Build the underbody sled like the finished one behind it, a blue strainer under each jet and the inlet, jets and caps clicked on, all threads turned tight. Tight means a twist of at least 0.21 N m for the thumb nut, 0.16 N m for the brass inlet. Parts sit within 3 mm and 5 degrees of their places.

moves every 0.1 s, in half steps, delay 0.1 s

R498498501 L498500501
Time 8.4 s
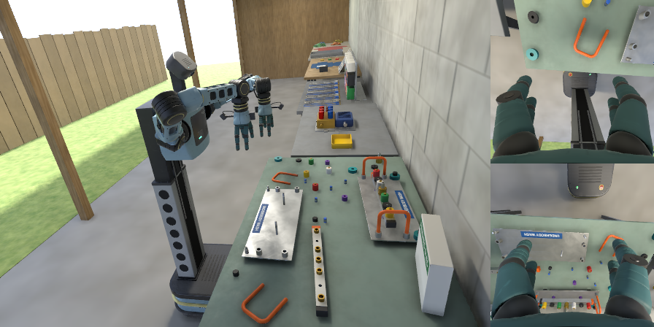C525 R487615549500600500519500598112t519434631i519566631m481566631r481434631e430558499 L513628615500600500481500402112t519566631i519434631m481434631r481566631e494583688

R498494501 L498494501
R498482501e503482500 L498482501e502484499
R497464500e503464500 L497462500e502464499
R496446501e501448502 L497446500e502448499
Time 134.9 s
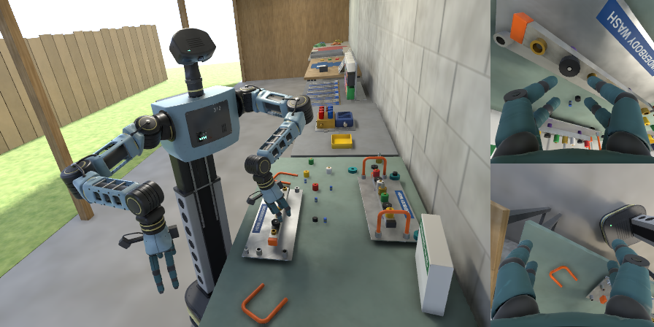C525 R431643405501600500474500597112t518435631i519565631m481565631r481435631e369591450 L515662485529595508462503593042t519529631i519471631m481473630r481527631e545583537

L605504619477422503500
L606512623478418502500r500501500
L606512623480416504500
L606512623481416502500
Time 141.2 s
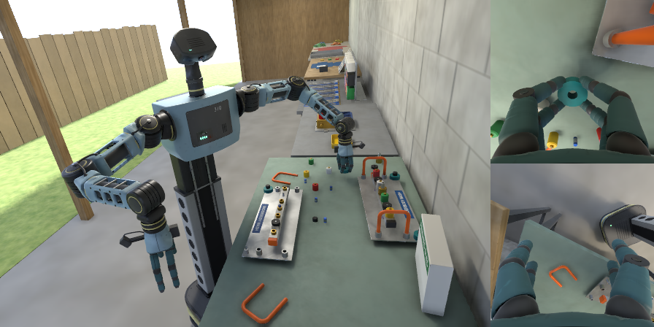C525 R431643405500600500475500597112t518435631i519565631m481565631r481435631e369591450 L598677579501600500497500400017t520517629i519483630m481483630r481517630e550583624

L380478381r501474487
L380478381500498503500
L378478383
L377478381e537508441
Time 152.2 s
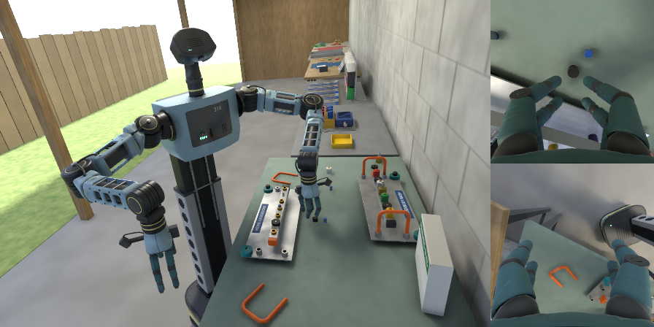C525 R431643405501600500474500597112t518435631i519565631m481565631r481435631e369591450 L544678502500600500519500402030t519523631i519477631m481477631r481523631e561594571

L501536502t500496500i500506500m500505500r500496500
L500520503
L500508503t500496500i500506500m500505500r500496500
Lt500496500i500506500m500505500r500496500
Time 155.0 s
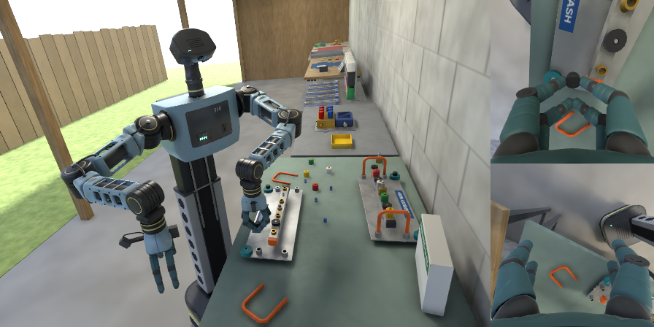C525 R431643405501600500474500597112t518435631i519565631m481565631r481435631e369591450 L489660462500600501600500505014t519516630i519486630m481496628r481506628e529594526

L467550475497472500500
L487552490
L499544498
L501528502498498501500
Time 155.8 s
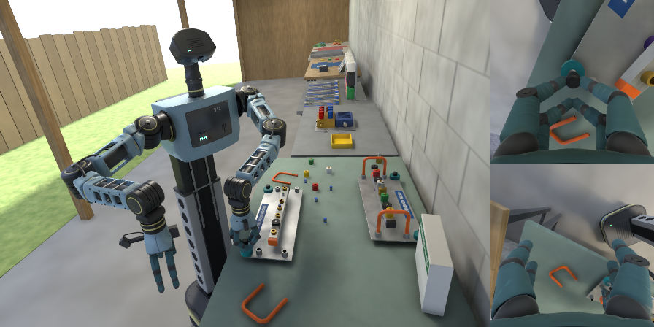C525 R431643405501600500474500597112t518435631i519565631m481565631r481435631e369591450 L481672455500600501596500528014t519516630i519486630m481496628r481506628e516599522

hold
hold
Lt500482493i500531482
hold
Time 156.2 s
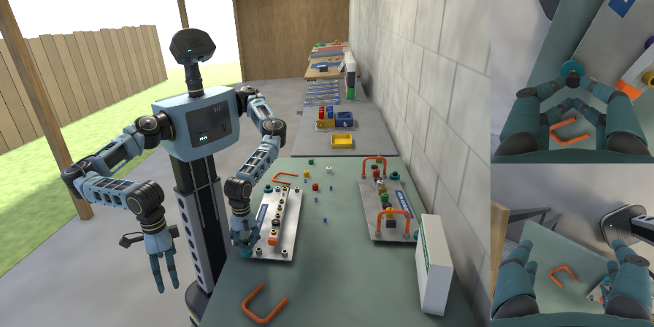C525 R431643405501600500474500597112t518435631i519565631m481565631r481435631e369591450 L481672455500600500596500527014t519516630i519486630m481496628r481506628e516600522

hold
L500506503
L498512501
L498516501
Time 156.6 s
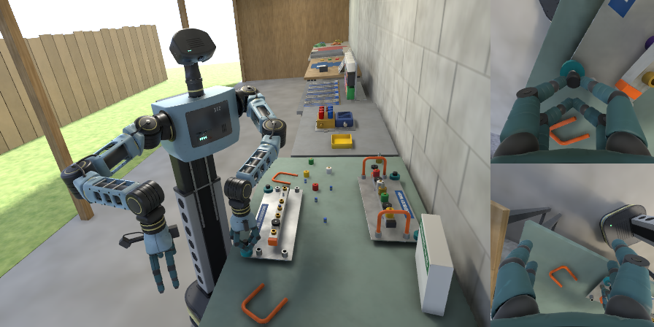C525 R431643405501600500474500597112t518435631i519565631m481565631r481435631e369591450 L481672455500600500596500528014t519516630i519486630m481496628r481506628e516600522

L498514501
L500514503
L501512504
hold
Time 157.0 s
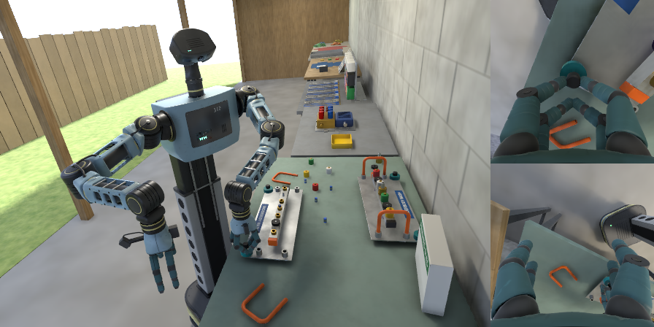C525 R431643405501600500474500597112t518435631i519565631m481565631r481435631e369591450 L481675455500600501596500527014t519516630i519486630m481496628r481506628e515601522

L501502504497500500500
hold
hold
hold
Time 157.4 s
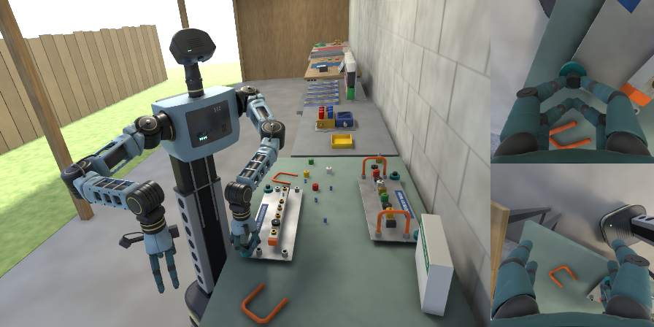C525 R431643405501600500474500597112t518435631i519565631m481565631r481435631e369591450 L481676455500600500596500528014t519516630i519486630m481496628r481506628e515601522

L500502503
L500506503t500486494i500524487m500518489r500482490
L500506503t500495498i500509497m500506497r500494497
Lt500501500i500499500m500499500r500501500
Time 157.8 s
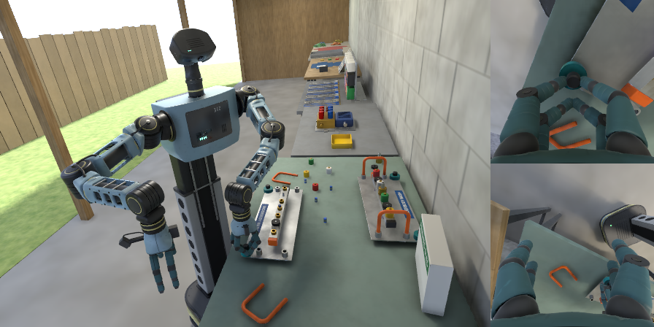C525 R431643405501600500474500597112t518435631i519565631m481565631r481435631e369591450 L481677455500600499596500527014t519517630i519486630m481496628r481506628e515602522

Lt500503500i500497500m500497500r500503500
Lt500503500i500496500m500496500r500503500
L501490504
L501480504m500494501r500506501
L501472504t500499500i500498500m500491501r500508501
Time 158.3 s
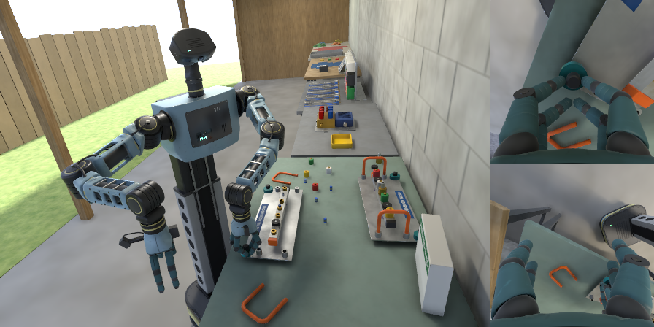C525 R431643405501600500474500597112t518435631i519565631m481565631r481435631e369591450 L481677455500600500596500527022t519520630i519482631m481492629r481510629e515602522

L501474504t500497501i500504500m500500502r500500502
Lt500497501m500501502r500499502
Lt500496500
L500498503t500495500i500504500m500504500r500496500
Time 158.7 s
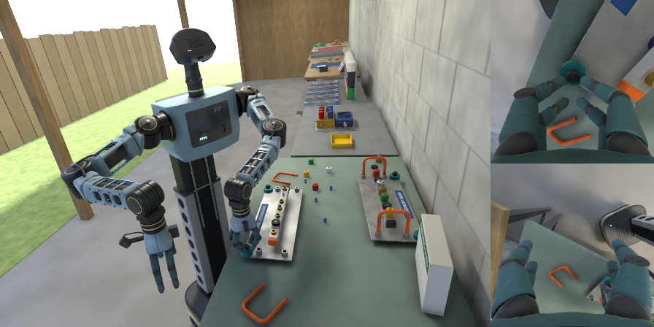C525 R431643405501600500474500597112t518435631i519565631m481565631r481435631e369591450 L481673455500600499596500527018t519518631i519484631m481488631r481513631e516600522

Lt500495500i500504500m500505500r500495500
L500498503t500495500i500504500m500505500r500495500
L501500504t500495500i500504500m500505500r500495500
L501508504t500495500i500504500r500495500
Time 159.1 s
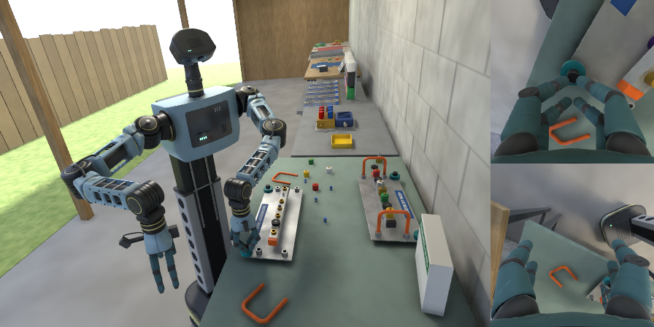C525 R431643405501600500474500597112t518435631i519565631m481565631r481435631e369591450 L481673455500600499596500527008t519513631i519488631m481492631r481509631e516600522

L501518504t500495500i500504500
L500526503t500495500i500504500
L500532503t500497498i500504498m500506497r500493497
L498532501t500494497i500508496m500510495r500490495
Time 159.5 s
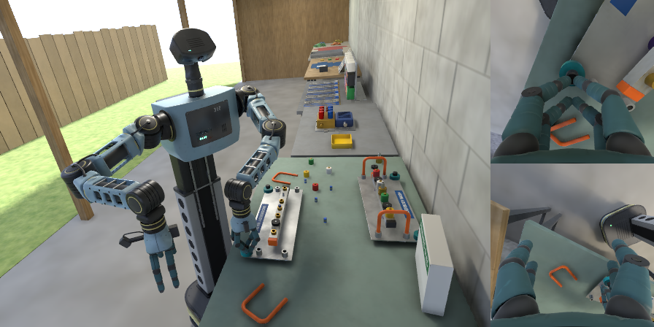C525 R431642405501600500474500597112t518435631i519565631m481565631r481435631e369591450 L481674455500600500596500528002t519509631i519491631m481493632r481507632e516600522

L498530501500500500500
hold
Lt500494499i500508498
hold
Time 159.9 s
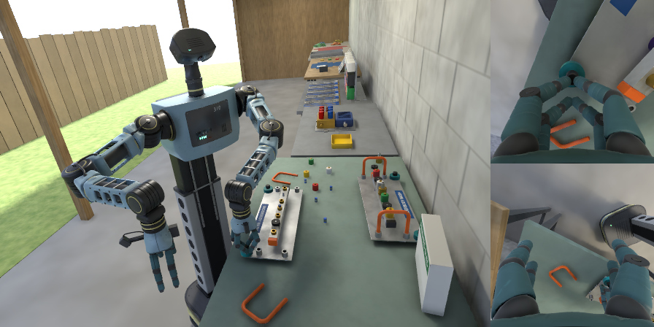C525 R431643405501600500474500597112t518435631i519565631m481565631r481435631e369591450 L481674455500600501596500527002t519509630i519490630m481494631r481506631e514601521

L498524501
L498508501
L498486501
L500454503
L500422503m500509496
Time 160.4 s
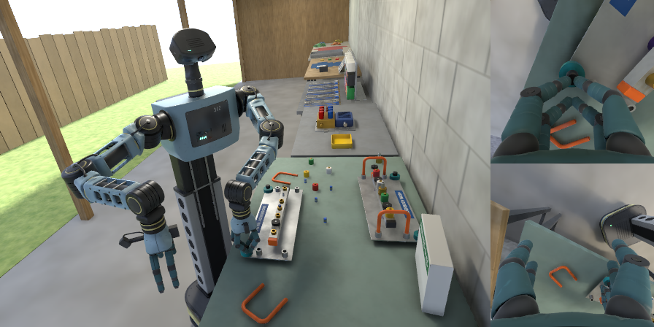C525 R431643405501600500475500597112t518435631i519565631m481565631r481435631e369591450 L481674455500600501596499527001t519509631i519492630m481494631r481506631e514601521

L498418507t500499499i500502499m500505497r500495497
L498438507t500504500i500496500m500497499r500502499
L499466506t500507501i500493502m500492500r500507500
L501486502i500493501r500507500
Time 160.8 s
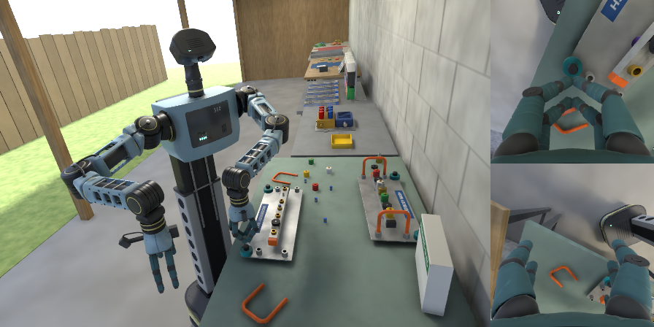C525 R431642405501600500475500597112t518435631i519565631m481565631r481435631e369591450 L481662455500600500596500527000t519508630i519493630m481493631r481507631e519595521

Li500495501
hold
hold
B500501500
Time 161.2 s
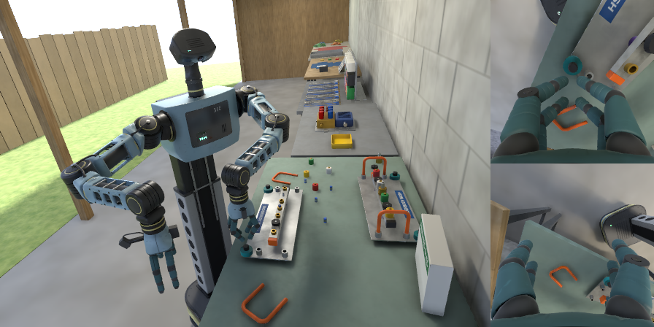C525 R431643405501600500474500597112t518435631i519565631m481565631r481435631e369591450 L481660455500600500596500527011t519513631i519487631m481487631r481513631e519594521

B498508500
B494522500
B489538501
B485549501
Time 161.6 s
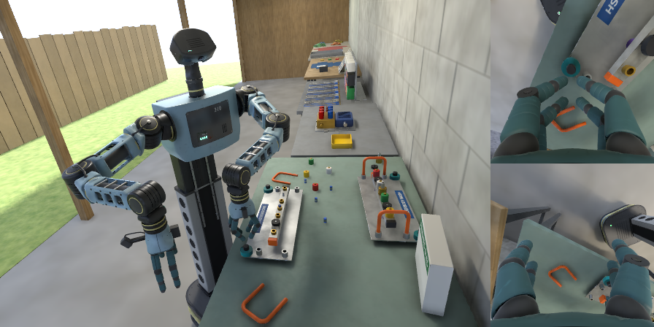C525 R432643407501600501475499597112t518435631i519565631m481565631r481435631e371591453 L482661457501600501596499527011t519514631i519486631m481486631r481514631e522594525

B484555501
B484554501
B486548501
B490535501
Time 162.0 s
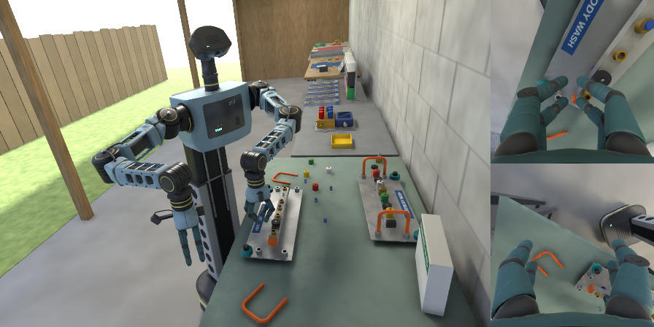C525 R447642428500600500474500597112t518435631i519565631m481565631r481435631e384591472 L497660478500600499596500528011t519514631i519486631m481486631r481514631e535594544

B495520500
hold
hold
hold
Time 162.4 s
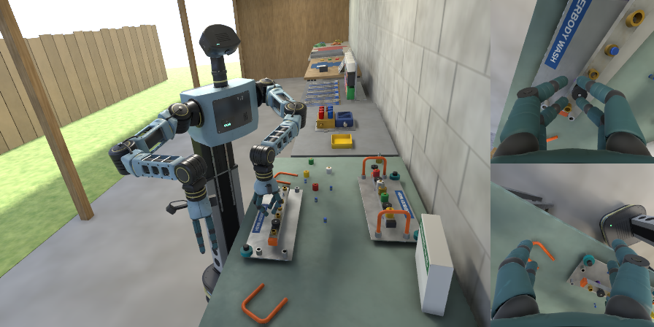C525 R453642436500600500474500597112t518435631i519565631m481565631r481435631e390591480 L503660487500600500596500528011t519514631i519486631m481486631r481514631e540594552

hold
hold
hold
hold
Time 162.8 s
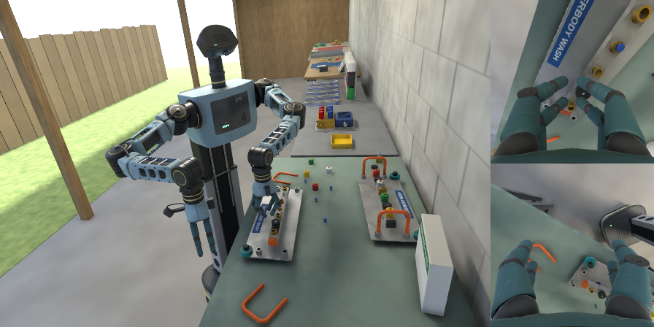C525 R452643435501600500474500597112t518435631i519565631m481565631r481435631e390591480 L502660485500600500596500528011t519514631i519486631m481486631r481514631e540594552

hold
hold
hold
hold
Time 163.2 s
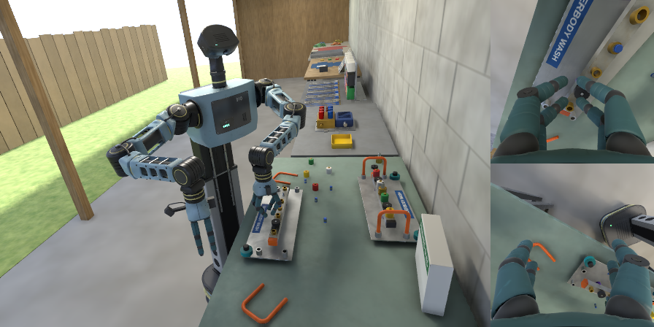C525 R452643435501600500474500597112t518435631i519565631m481565631r481435631e390591480 L502660486500600500596500528011t519514631i519486631m481486631r481514631e540594552

hold
L502482506
L509466511500502500500t500506500i500494500m500494500r500506500
L538460534498508501500t500515500i500485500m500485500r500515500
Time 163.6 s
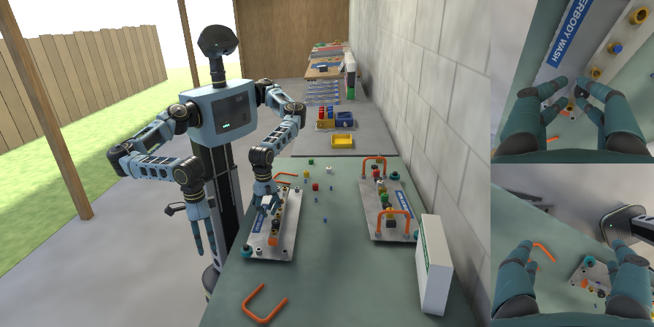C525 R452643435501600500474500597112t518435631i519565631m481565631r481435631e390591480 L502660486500600500596500528011t519514631i519486631m481486631r481514631e540594552

L573466561495516504500
L606476586494524505500
L623486601494528505500
L631492607494530505500
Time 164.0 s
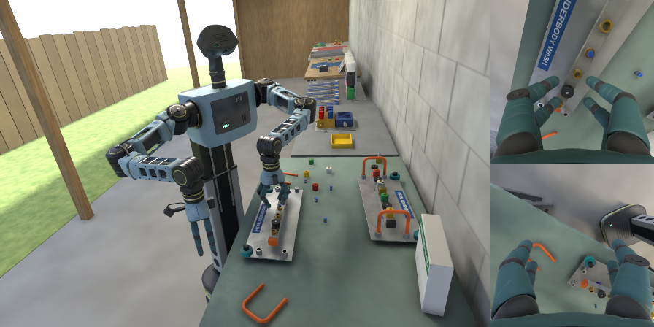C525 R452643435501600500474500597112t518435631i519565631m481565631r481435631e390591480 L512654493499600497598502520039t519528631i519473631m481473631r481527631e555591559

L630494608495530504500
L630494608495530504500
L629494607495530504500
L631494607495528504500
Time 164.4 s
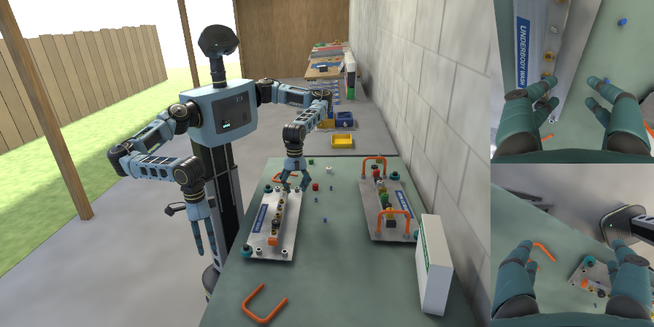C525 R452643435501600500474500597112t518435631i519565631m481565631r481435631e390591480 L534653511495600493600505503041t519528631i519471631m481471631r481529631e575590581

L631494607494528505500
L633496609493530504500
L631496607493530504500
L630496608493530501500
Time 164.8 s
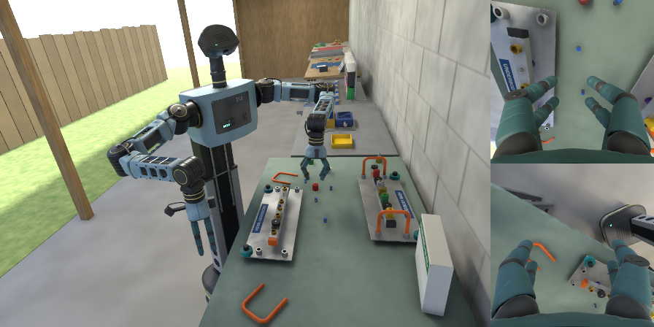C525 R452643435501600500474500597112t518435631i519565631m481565631r481435631e390591480 L557651528491599490599508485041t519529631i519471631m481471631r481529631e583589608

L630494606493528501500
L630494606491528502500
L631494607491528502500
L630494606490528500500
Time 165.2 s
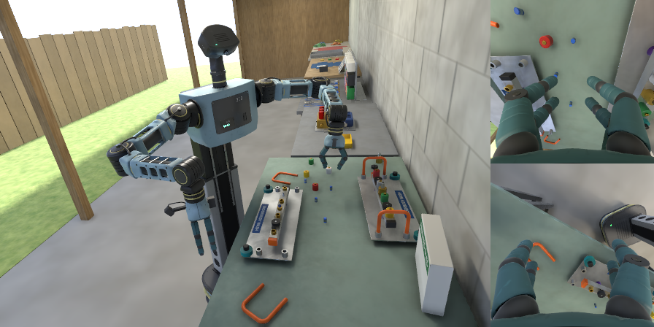C525 R452643435501600500474500597112t518435631i519565631m481565631r481435631e390591480 L580651546487598487594508468041t519529631i519471631m481471631r481529631e582586630

L630494606490528500500
L627494605490528500500
L627494605492530499500
L629494604490530498500
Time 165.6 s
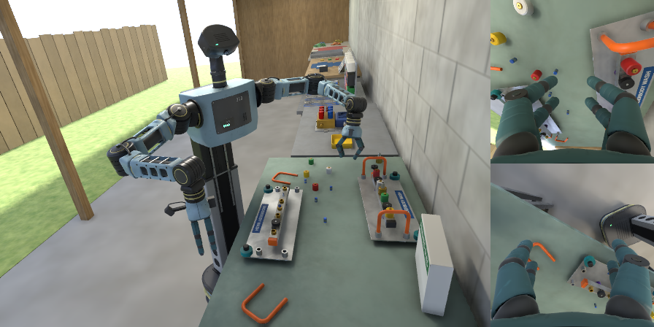C525 R452643435501600500474500597112t518435631i519565631m481565631r481435631e390591480 L602650564483597483588507452041t519529631i519471631m481471631r481529631e578584641

L629496604490528498500
L623498601489526499500e512498477
L616504594490526498500e519502456
L594520578492522496500e523512445
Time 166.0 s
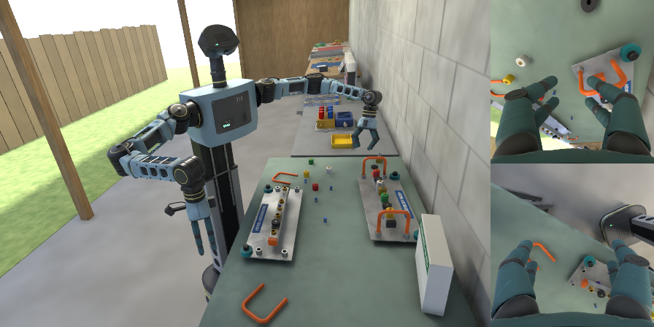C525 R452643435501600500474500597112t518435631i519565631m481565631r481435631e390591480 L625649582479596480578504438041t519529631i519471631m481471631r481529631e578584642

L571540558495516497500
L543562534497510497500
L522576518
L508582506
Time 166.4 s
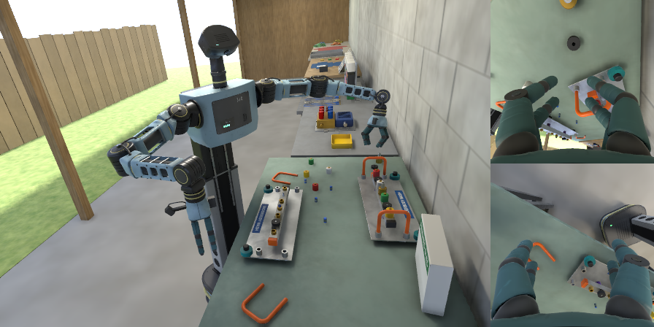C525 R453642435501600500474500597112t518435631i519565631m481565631r481435631e390591480 L639655593477595477571500430041t519529631i519471631m481471631r481529631e581587633

L501580502
L498564501
L497548500
L498530501
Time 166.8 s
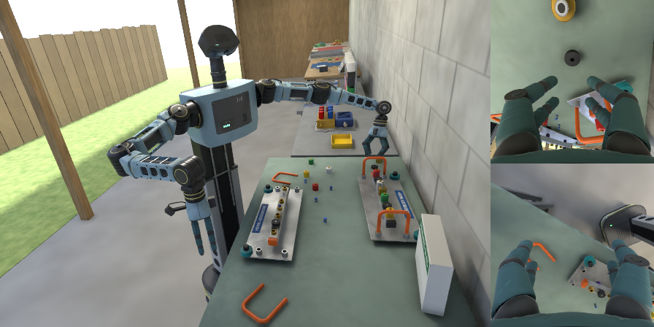C525 R452643435500600500474500597112t518435631i519565631m481565631r481435631e390591480 L640668594478595478570500429041t519529631i519471631m481471631r481529631e582593625

L497518500
L497508500
hold
L498500501
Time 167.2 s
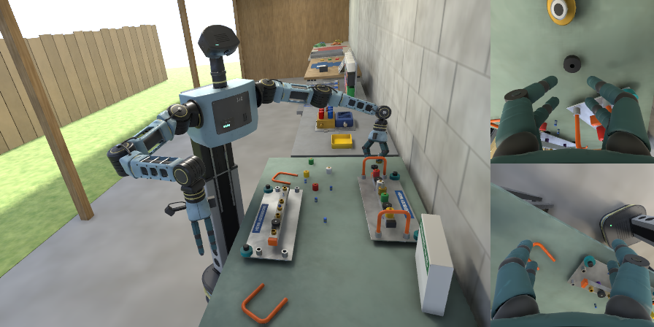C525 R452643435500600500474500597112t518435631i519565631m481565631r481435631e390591480 L640673594478595478570500429041t519529631i519471631m481471631r481529631e581596622

hold
hold
hold
L496498501
hold
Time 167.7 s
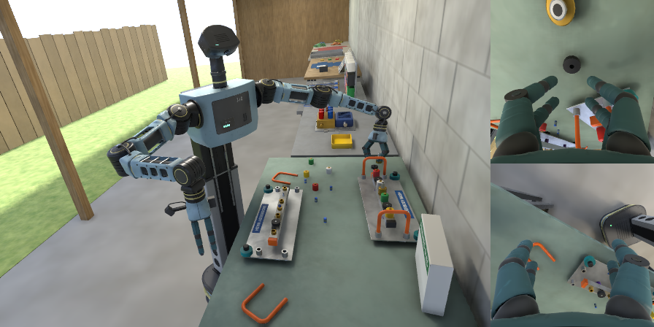C525 R452643435500600500474500597112t518435631i519565631m481565631r481435631e390591480 L641673594478595478570500429041t519529631i519471631m481471631r481529631e582596622

hold
hold
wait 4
L494498499
hold
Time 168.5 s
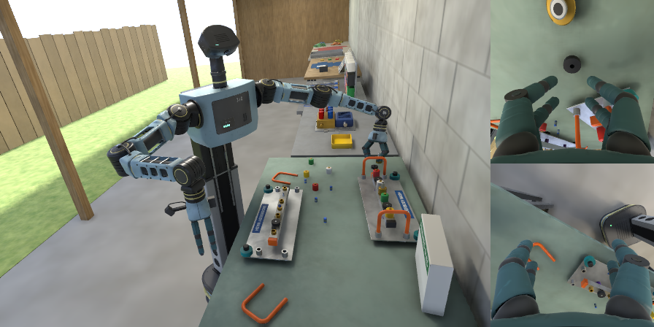C525 R452643435500600500474500597112t518435631i519565631m481565631r481435631e390591480 L640673594478595478570500429041t519529631i519471631m481471631r481529631e581596622

hold
hold
L494512499
L494528499
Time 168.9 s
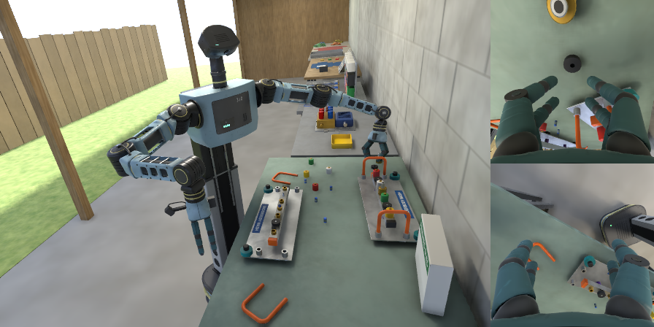C525 R452643435500600500474500597112t518435631i519565631m481565631r481435631e390591480 L640673594478595478570500429041t519529631i519471631m481471631r481529631e581595623

L494544499
L496550501e487550405
L494538499e486542410
L490524500e490526441
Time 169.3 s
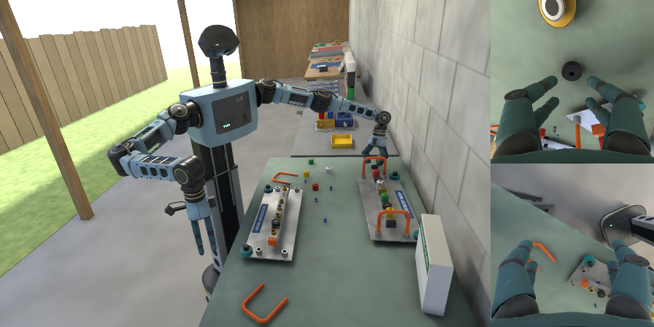C525 R452642435500600500474500597112t518435631i519565631m481565631r481435631e390591480 L640680593478595478570499429041t519529631i519471631m481471631r481529631e581600617

Le495510481
hold
hold
hold
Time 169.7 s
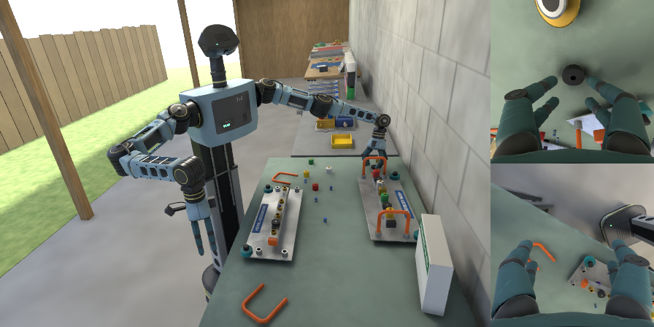C525 R452643435501600500474500597112t518435631i519565631m481565631r481435631e390591480 L639682593478595478570500429041t519529631i519471631m481471631r481529631e579603609

hold
hold
L493496501e497508477
Le493510467 B501502500
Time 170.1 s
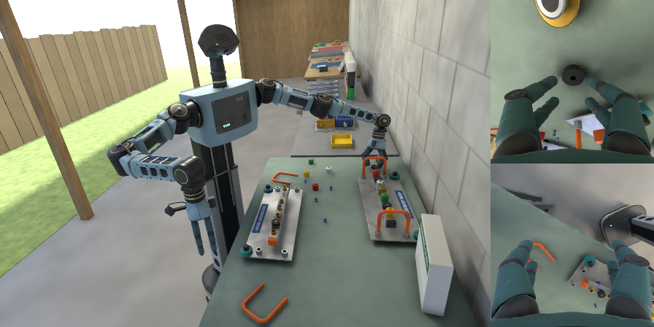C525 R453643435500600500474500597112t518435631i519565631m481565631r481435631e390591480 L639682593478595478570500429041t519529631i519471631m481471631r481529631e579603609

L493498501
L494500499 B501502500
hold
hold
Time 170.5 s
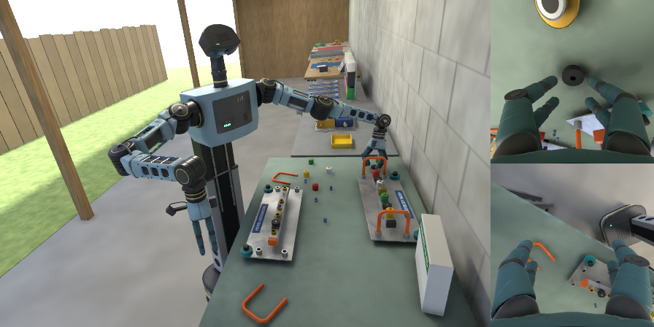C525 R453643435500600500474500597112t518435631i519565631m481565631r481435631e391591480 L639682593478595478571500429041t519529631i519471631m481471631r481529631e579605604

hold
L497506503e509492539
L497512503t500494500i500506500m500506500r500494500e510484569
L495510504t500488500i500512500m500512500r500488500
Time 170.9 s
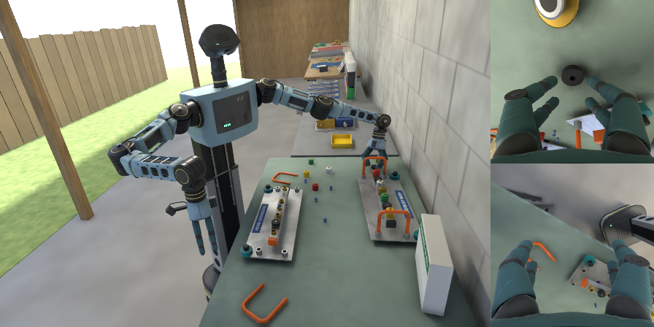C525 R453643435501600500474500597112t518435631i519565631m481565631r481435631e391591480 L639683593478595478570500429041t519528631i519471631m481471631r481528631e579605605

Lt500488500i500512500m500512500r500488500
Lt500498499i500503499m500504499r500497499
L496498501t500492496i500514495m500511495r500489495
Lt500485493i500525489m500521490r500479490
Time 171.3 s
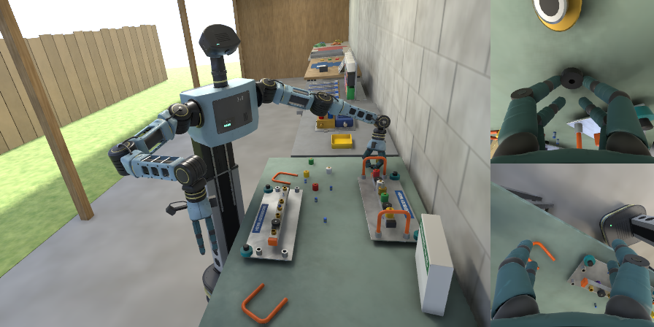C525 R453642435501600500474500597112t518435631i519565631m481565631r481435631e391591480 L639684594478595478570500429027t519521631i519478631m481482631r481518631e580603613

Lt500481492i500530486m500525487r500475488
Lm500517491r500483491
Lt500481493i500531485m500514493r500486493
hold
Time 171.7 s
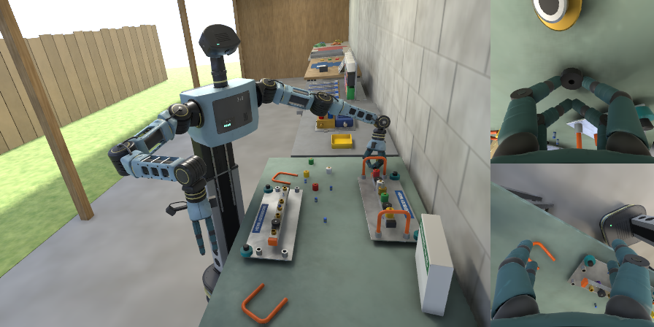C525 R453643435501600500474500597112t518435631i519565631m481565631r481435631e391591480 L639684594478595478570500429023t519519630i519479631m481495625r481505625e580603614

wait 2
L498482501
L498460501
L500420503
L494386502
